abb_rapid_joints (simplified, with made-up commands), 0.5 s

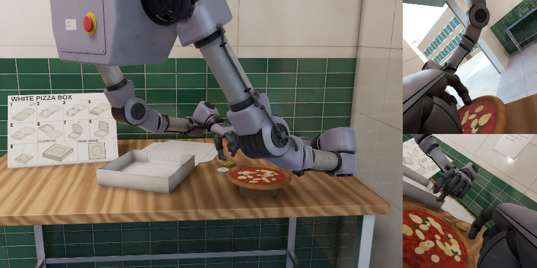R joints 18 17 55 -96 81 77, 500 -179 106, 11 46 -88, 20 86 47, 33, tips 15 13 111, 24 80 113, 5 44 74, -11 40 66, -27 38 59. L joints 19 -2 58 -120 95 73, 429 -2 105, -11 -45 -88, 20 86 -47, 33, tips 15 -13 111, 24 -80 112, 5 -43 74, -11 -40 66, -27 -38 59. Torso joints 567. Base. Camera -529 -830 506, 68 69 -24, 71 -70 0
T_ROB_R: MoveAbsJ [17.9,17.0,54.8,-96.5,80.5,76.8], v10, fine, tool0;
T_ROB_R: g_MoveTo 33.4;
T_ROB_R: Set_thumb [15.4,13.4,111.3];
T_ROB_R: Set_index [23.8,79.8,112.8];
T_ROB_R: Set_middle [5.0,43.8,74.4];
T_ROB_R: Set_ring [-11.3,40.0,66.1];
T_ROB_R: Set_little [-27.1,37.8,59.2];
T_ROB_L: MoveAbsJ [18.9,-2.2,58.0,-119.5,95.0,73.0], v10, fine, tool0;
T_ROB_L: g_MoveTo 33.1;
T_ROB_L: Set_thumb [15.4,-13.5,110.8];
T_ROB_L: Set_index [23.8,-79.7,112.0];
T_ROB_L: Set_middle [5.0,-43.5,74.0];
T_ROB_L: Set_ring [-11.3,-40.0,65.8];
T_ROB_L: Set_little [-27.1,-37.7,59.4];
Set_torso [567.4];
Set_base [0.0,0.0,0.0];

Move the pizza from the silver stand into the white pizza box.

T_ROB_R: MoveAbsJ [20.6,14.4,41.0,-96.9,78.0,65.7], v150, fine, tool0;
T_ROB_R: g_MoveTo 33.2;
T_ROB_R: Set_thumb [15.4,13.3,111.3];
T_ROB_R: Set_index [23.5,79.9,112.7];
T_ROB_R: Set_middle [5.0,43.8,74.5];
T_ROB_R: Set_ring [-11.3,40.3,66.7];
T_ROB_R: Set_little [-27.1,37.9,59.2];
T_ROB_L: MoveAbsJ [22.6,-3.0,42.3,-120.3,88.5,63.0], v150, fine, tool0;
T_ROB_L: g_MoveTo 33.4;
T_ROB_L: Set_thumb [15.5,-13.2,110.5];
T_ROB_L: Set_index [24.3,-79.8,112.1];
T_ROB_L: Set_middle [5.0,-43.5,74.5];
T_ROB_L: Set_ring [-11.3,-39.3,66.2];
T_ROB_L: Set_little [-26.9,-38.2,59.2];
